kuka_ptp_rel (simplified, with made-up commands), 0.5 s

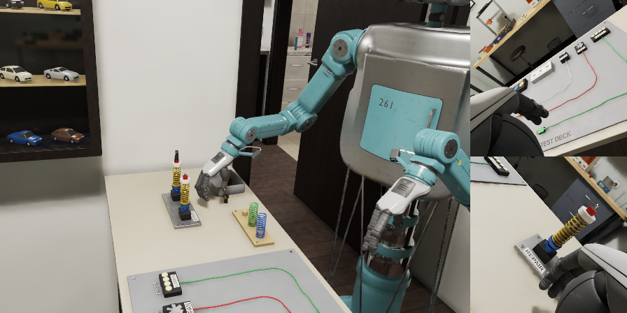R joints 0 31 -1 101 19 -59 19, 442 -382 49, 0 0 -100, 98 -17 0, 37, tips 15 21 125, 23 72 126, 6 73 125. L joints 6 6 -18 132 -6 -96 17, 402 162 173, 0 0 -100, -100 0 0, 96, tips 15 12 123, 21 -106 124, 4 -106 125. Torso joints 367. Base. Camera 1147 507 645, -61 -69 -38, -76 64 6

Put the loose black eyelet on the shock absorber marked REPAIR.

R: PTP_REL {A1 -6.54, A2 3.31, A3 2.83, A4 6.45, A5 4.12, A6 0.24, A7 -1.48}
R: GRIP(28.7)
R: SET_thumb({thumb_x 0.2, thumb_y 4.3, thumb_z -0.2})
R: SET_index({index_x 0.0, index_y -3.5, index_z -0.3})
R: SET_middle({middle_x 1.0, middle_y -1.3, middle_z -0.2})
L: PTP_REL {A1 -0.03, A2 0.00, A3 -0.03, A4 0.06, A5 -0.04, A6 -0.02, A7 0.01}
